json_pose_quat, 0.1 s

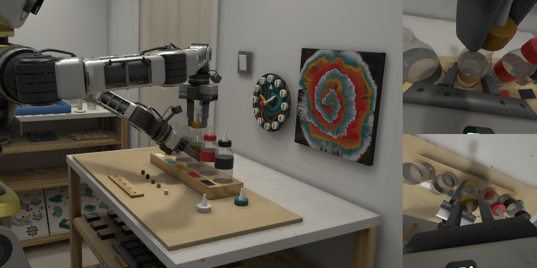R 579 -92 185, 0 0 -100, 39 -92 0, 36. L 581 -93 82, 76 -32 -57, -39 -92 0, 49. Base. Camera -306 -1143 448, 64 74 -21, 76 -65 3
{"right": {"position": [0.579, -0.092, 0.185], "rotation": [0.001, -0.980, -0.197, 0.001], "gripper": 0.036}, "left": {"position": [0.581, -0.093, 0.082], "rotation": [0.094, 0.868, -0.177, 0.455], "gripper": 0.049}, "base": [0.000, 0.000, 0.000]}

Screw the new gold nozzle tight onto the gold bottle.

{"right": {"position": [0.580, -0.093, 0.173], "rotation": [0.001, -0.976, -0.218, 0.001], "gripper": 0.025}, "left": {"position": [0.581, -0.093, 0.079], "rotation": [0.094, 0.869, -0.176, 0.453], "gripper": 0.041}}
